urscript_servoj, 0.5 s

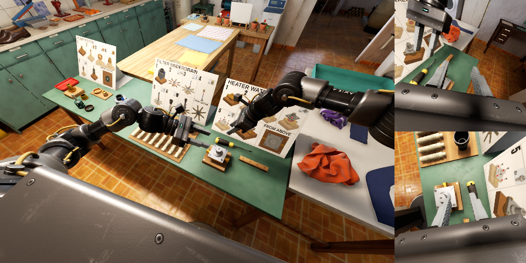R joints 89 14 -101 84 -52 7 -101, 569 15 190, 4 47 -88, 99 -12 -2, 39. L joints 32 46 -36 125 -50 2 -119, 436 94 251, 17 -92 -36, -98 -18 1, 48. Torso joints 817. Base. Camera 122 23 706, 58 20 -79, 32 -95 0
servoj([1.5506, 0.2366, -1.7619, 1.4684, -0.9015, 0.1186, -1.7557]) # right
rq_move(165) # right
servoj([0.5520, 0.8001, -0.6344, 2.1771, -0.8804, 0.0271, -2.0753]) # left
rq_move(144) # left
set_torso([0.817])
set_base([0.000, 0.000, 0.0000])

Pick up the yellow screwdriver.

servoj([1.2830, 0.3350, -1.7708, 1.2413, -0.5544, 0.2655, -2.1084]) # right
servoj([0.5950, 0.7695, -0.6483, 2.1527, -0.9058, 0.1101, -2.1038]) # left
rq_move(139) # left
set_base([0.000, 0.000, -0.0004])
